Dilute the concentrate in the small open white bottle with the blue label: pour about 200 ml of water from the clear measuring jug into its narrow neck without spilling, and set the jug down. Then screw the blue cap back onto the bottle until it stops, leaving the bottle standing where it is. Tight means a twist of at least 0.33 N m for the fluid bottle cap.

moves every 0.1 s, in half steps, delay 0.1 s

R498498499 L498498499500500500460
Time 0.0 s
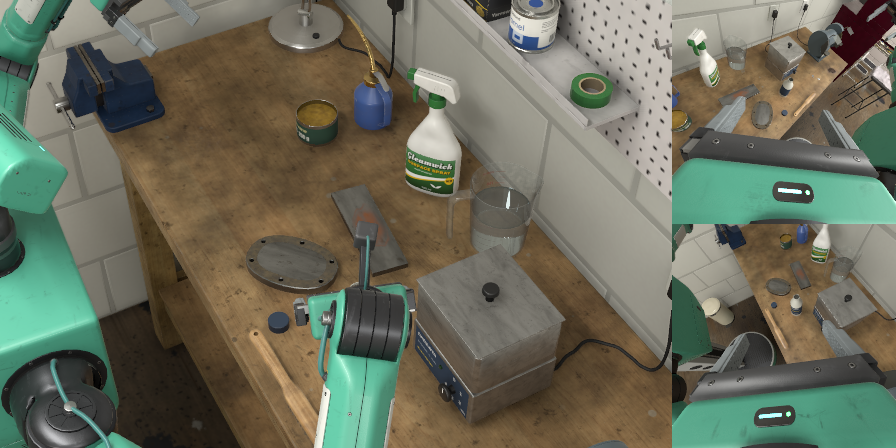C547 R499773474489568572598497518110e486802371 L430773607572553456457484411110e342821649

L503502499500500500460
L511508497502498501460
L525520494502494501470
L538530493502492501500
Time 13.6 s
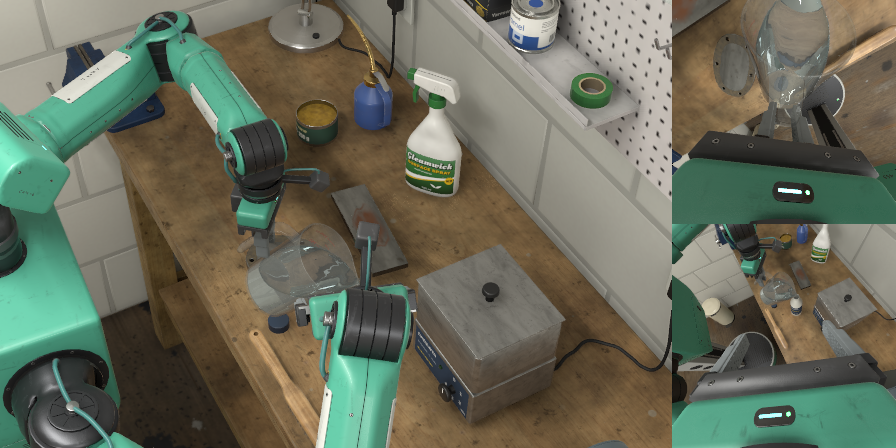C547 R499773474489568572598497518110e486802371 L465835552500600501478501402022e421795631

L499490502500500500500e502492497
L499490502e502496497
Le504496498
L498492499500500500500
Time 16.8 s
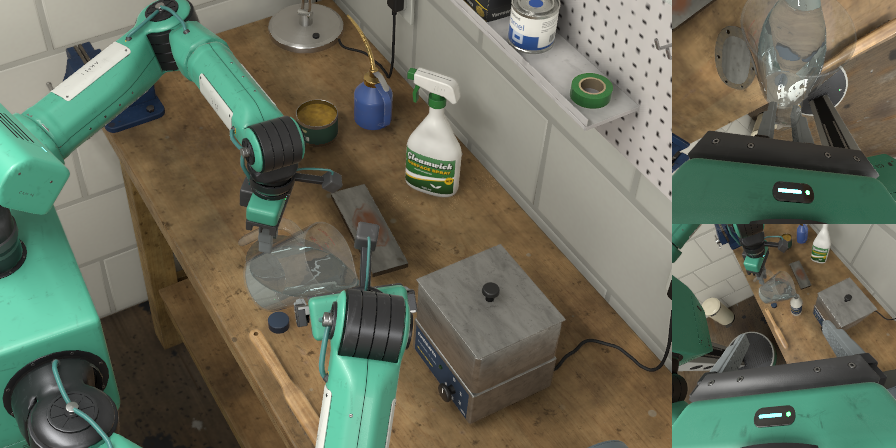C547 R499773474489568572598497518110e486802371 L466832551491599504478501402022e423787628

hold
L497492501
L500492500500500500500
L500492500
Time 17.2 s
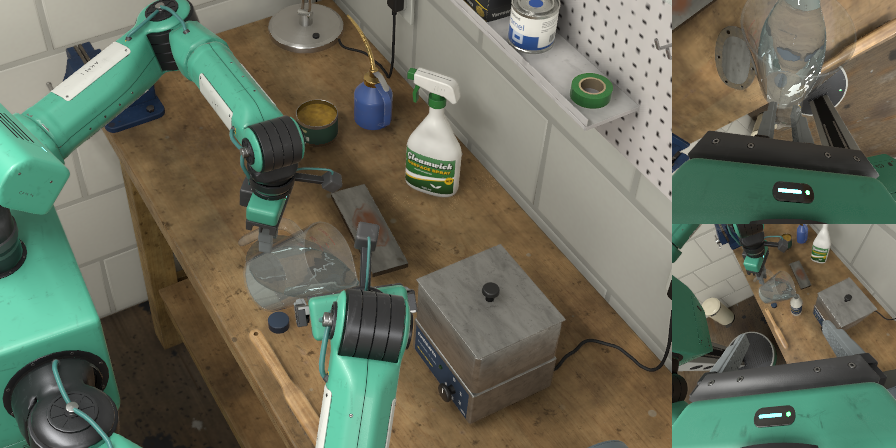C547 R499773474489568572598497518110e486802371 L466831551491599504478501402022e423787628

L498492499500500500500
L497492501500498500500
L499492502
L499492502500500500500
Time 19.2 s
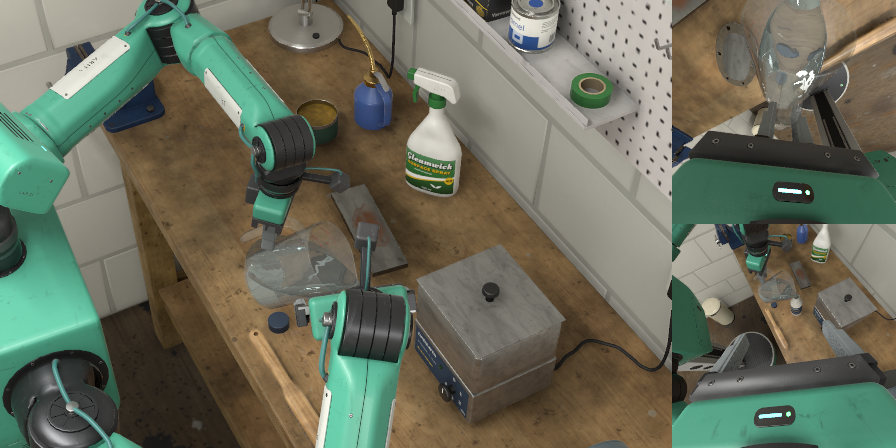C547 R499773474489568572598497518110e486802371 L467830551485599505478501402022e424781626

hold
L498494499500500500500
L497494501
hold
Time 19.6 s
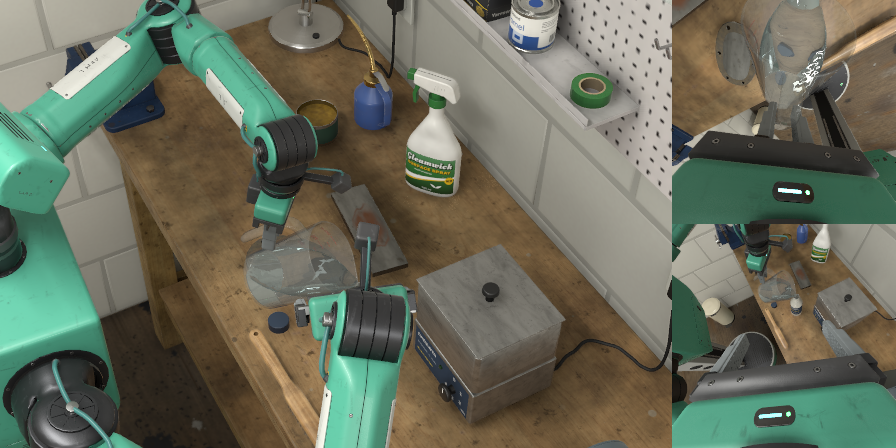C547 R499773474489568572598497518110e486802371 L468830551484599505478501402022e425781626

L497494501
L497496501499500497500
L494498501500500493500
L493504503497500489500
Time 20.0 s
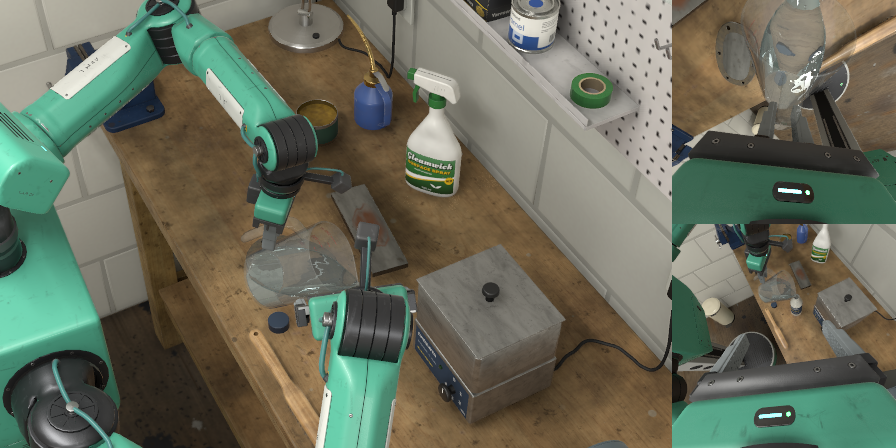C547 R499773474489568572598497518110e486802371 L467830551485599505478501402022e425781626

L492508502496500483500
L489512503496500481500
L486512503497500479500
L486512503494500480500
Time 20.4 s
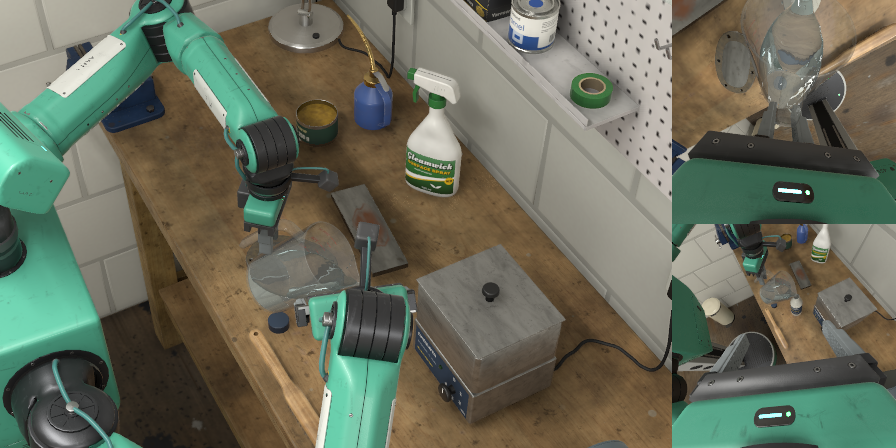C547 R499773474489568572598497518110e486802371 L466833551497600502478502402022e421783629

L487512501494500480500
L489514503495500478500e478530519
L492514502497500479500e477528521
L492512502496500481500
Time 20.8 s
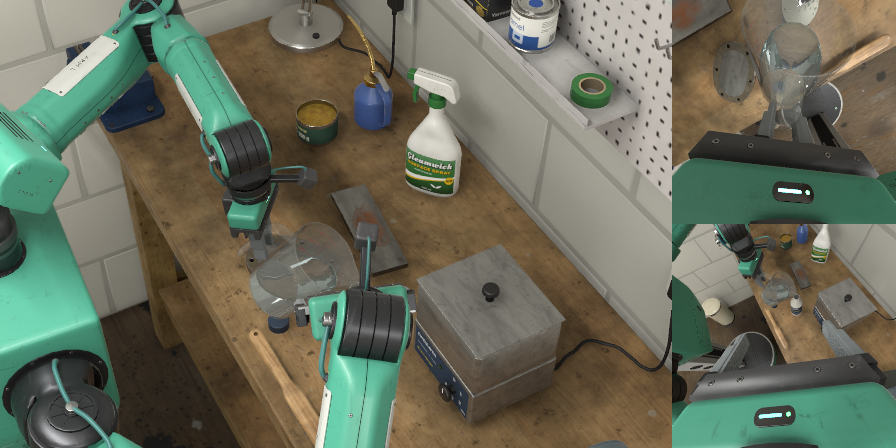C547 R499773474489568572598497518110e486802371 L464837552512599499478502402022e416786634

L493508503496500483500
L494502501497500486500
L494500501497500489500
hold
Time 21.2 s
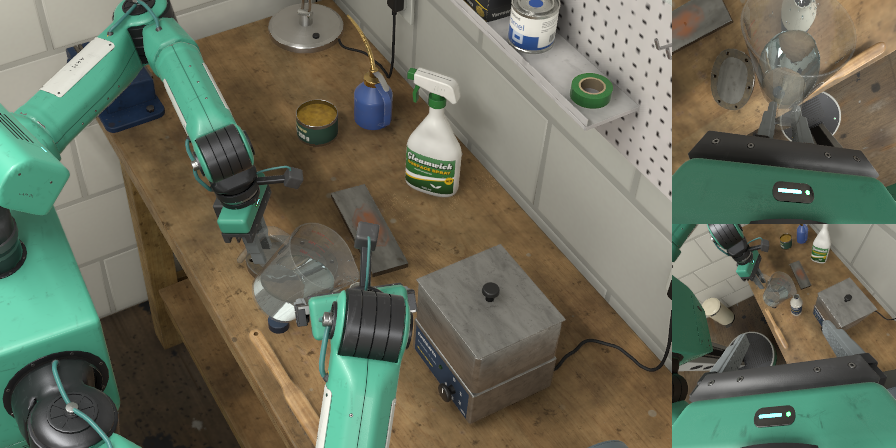C547 R499773474489568572598497518110e486802371 L464839552522598497479501402022e412790637

hold
L498494499499500497500
hold
hold
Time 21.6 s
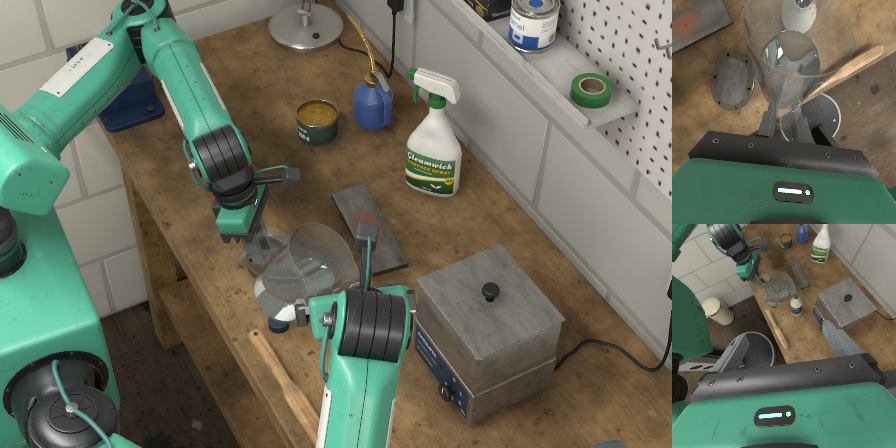C547 R499773474489568572598497518110e486802371 L464839552523597496479501402022e411790638

hold
hold
L496492510499500494500
L497488517498498492500
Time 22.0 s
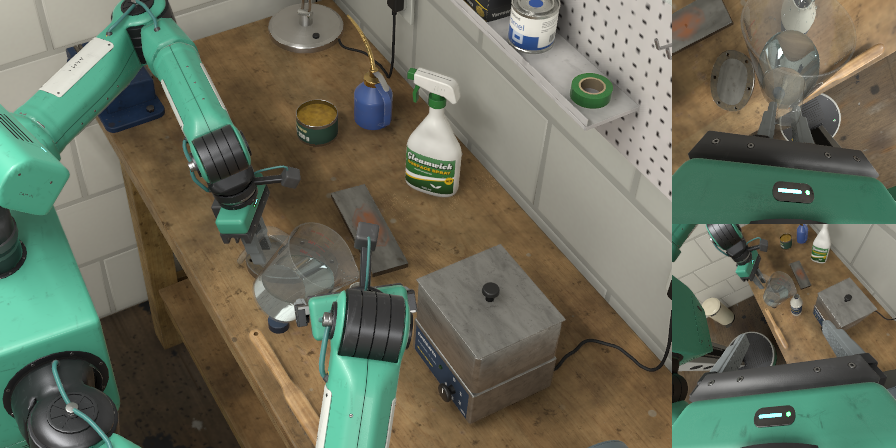C547 R499773474489568572598497518110e486802371 L464839552523597496479501402022e411790637

L499486528497496489500
L504486535497496486500
L514488542497494482500
L525492544497492479500
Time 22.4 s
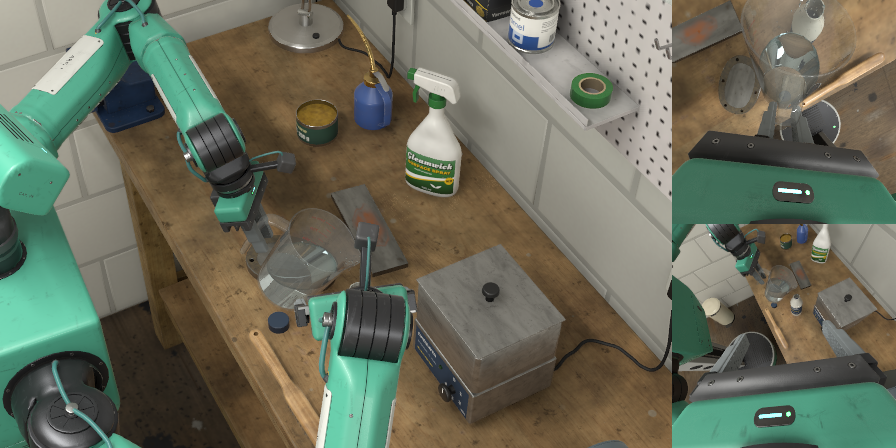C547 R499773474489568572598497518110e486802371 L465838558530595495481501402022e405791641

L537496547497492475500
L549502550496490472500
L561508553498488470500e467526515
L571514552499488468500e478528509
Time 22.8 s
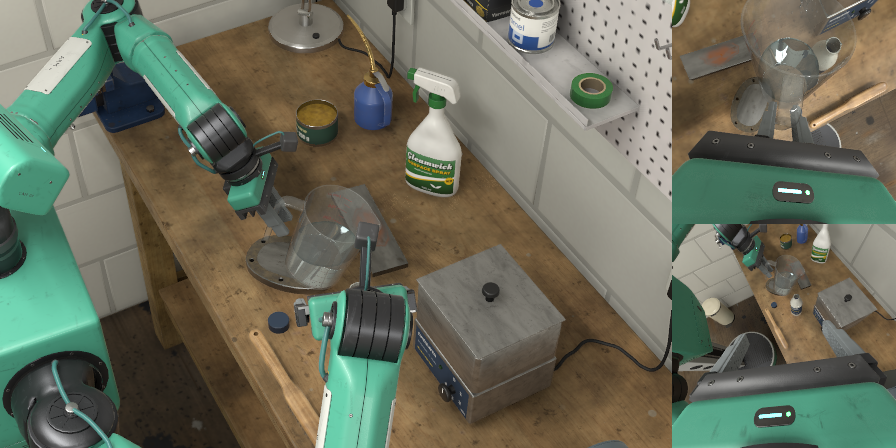C547 R499773474489568572598497518110e486802371 L474838568546589496488502401022e396796645

L583524545499488468500e496534502
Re501496498 L593532537496488472500e515540495
L599536534499488476500e528538489
L600538532499488478500
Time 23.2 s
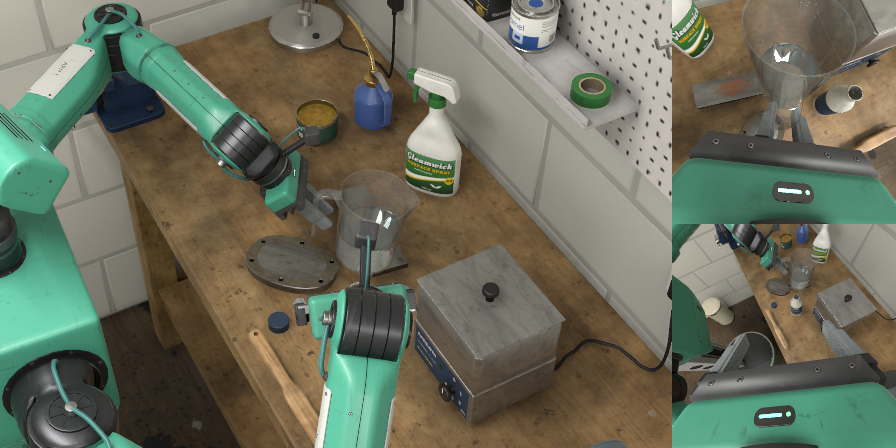C547 R499773474489568572598497518110e486802371 L492845577563578499497501400022e395802646

L600534532500488481500
L599532534500488486500
L599528538499488490500e550524473
L599526541500488493500e556520467
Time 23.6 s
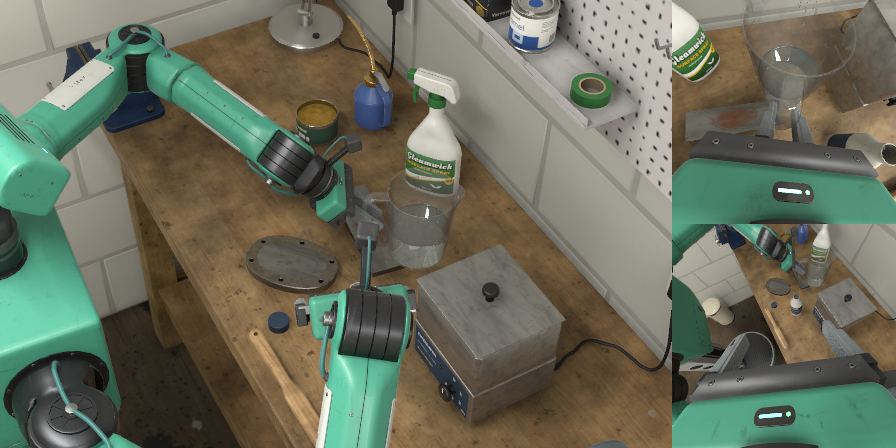C547 R499773474489568572598497518110e486802371 L514853584569572505506501400022e403810642

L596522543500488493500e555518466
L588524541501488494500e553520465
L580518538501490494500e550514465
L570518535500492496500e547512466
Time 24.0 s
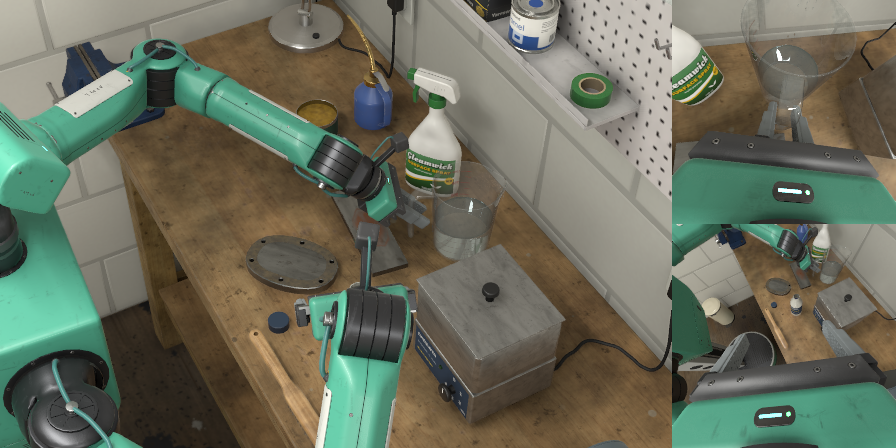C547 R499773474489568572598497518110e486801370 L533860593570571511515501401022e414813636

L557516529500492496500
L546514524500494496500
L535512520500496496500
L526510514500496496500
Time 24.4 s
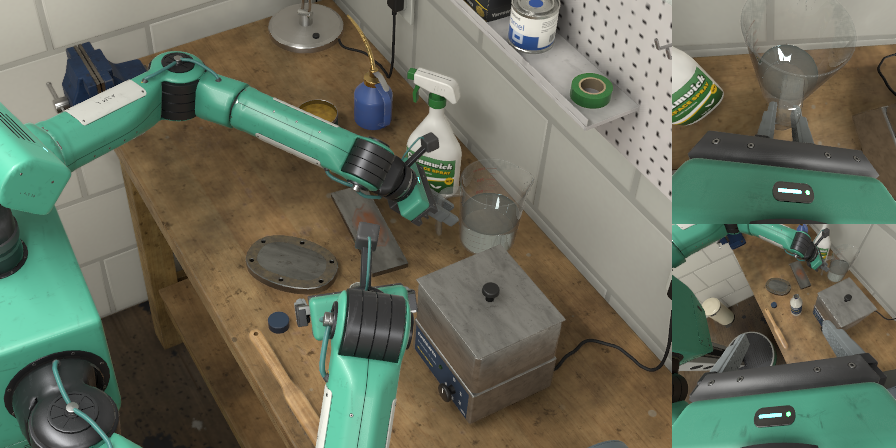C547 R499773474489568572598497518110e486801371 L545865599569571514519501402022e422816630

L513510506
L504508500
L499504502
hold
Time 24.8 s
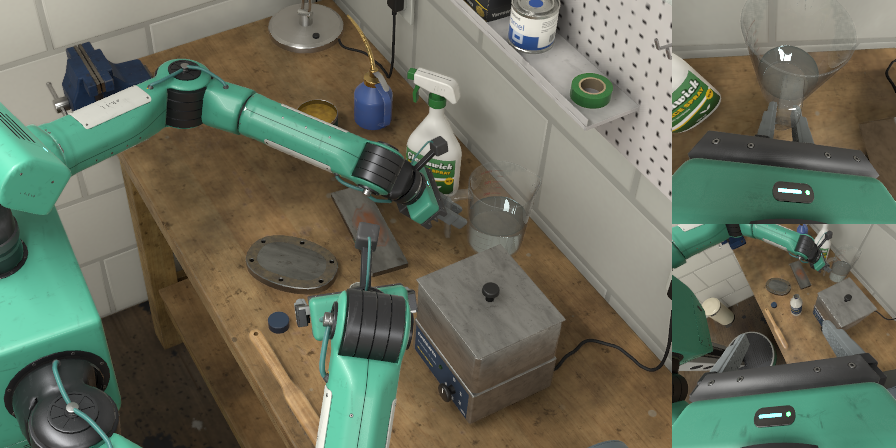C547 R499773474489568572598497518110e486801371 L549868600569571515521501402022e425818627

hold
L497496501
hold
hold
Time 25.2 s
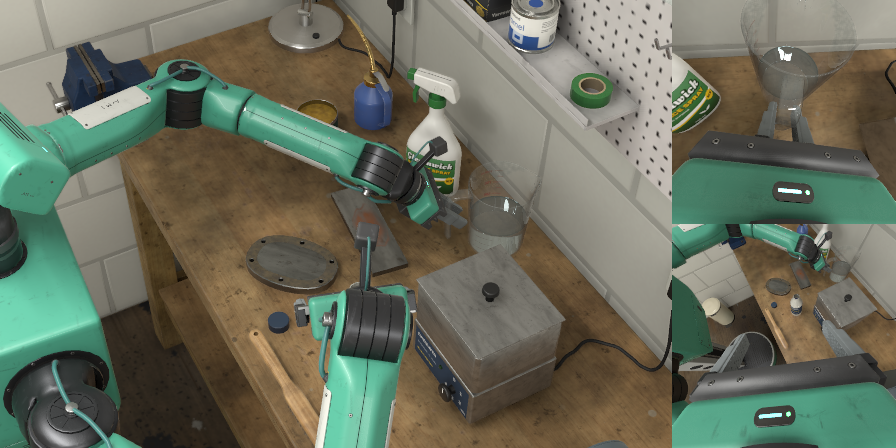C547 R499773474489568572598497518110e486801371 L549868600569570515521501402022e424818627

L497500501501500498533
hold
hold
hold
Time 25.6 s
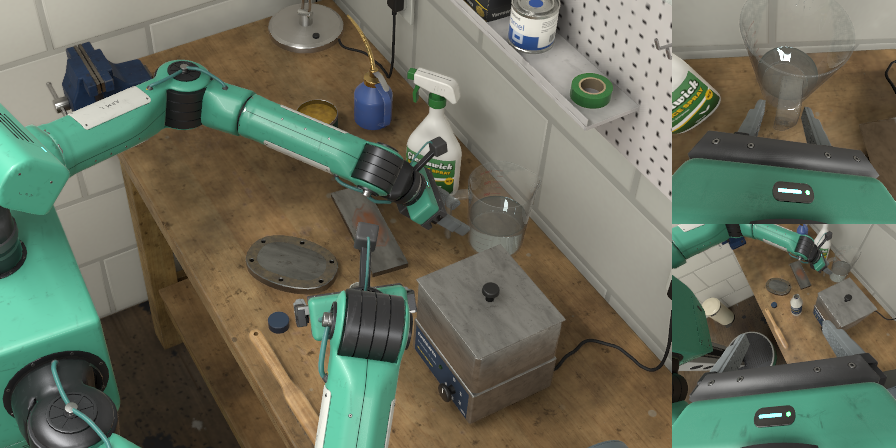C547 R499773474489568572598497518110e486801371 L549868600570570515521501402055e425818627

R497502505500500500476 L494496501
R496510510503500499500 L487488499
R498524518504500500500 L476476497
R498536525506502501500 L465466495
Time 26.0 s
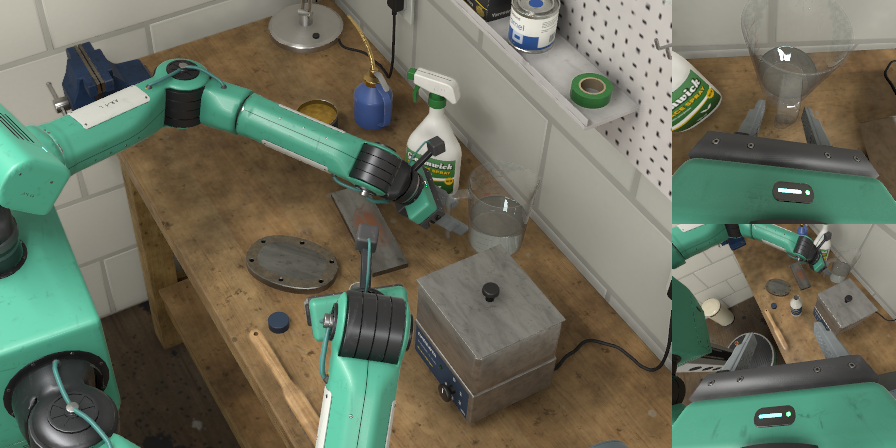C547 R499775475489567573598497518086e486802370 L547867600570570516521501402055e424818628

R499552535509502501500 L453458489499500502500
R500568545511502502500 L439454485498496503500e472474525
R500580552512502500500 L426460479496494507505e470474526
R500586557513504501500 L418474477493490512500e468480525
